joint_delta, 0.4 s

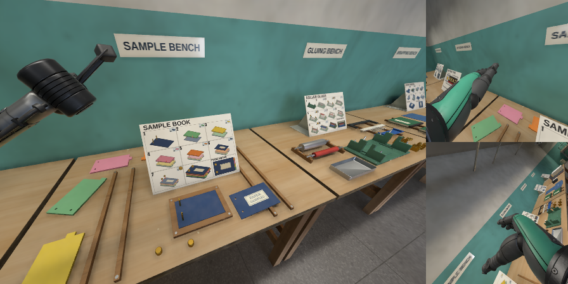R joints 45 78 66 144 81 -104 123, 202 -319 1459, 90 44 8, 41 -89 20, 96, tips 15 -12 123, 21 106 124, 4 106 125, -13 107 122, -28 104 102. L joints 75 52 -47 121 12 -109 101, 562 291 1206, 71 9 -70, -31 -85 -43, 28, tips 59 -102 75, 26 -138 103, 4 -153 103, -17 -140 103, -39 -120 89. Torso joints 262. Base. Camera 139 -9 1338, 85 -9 -53, -10 -100 1

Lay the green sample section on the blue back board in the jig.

R500501500500500500501500 L475517502493512513494499t497499499i500497496m501499499r500494494l499498497
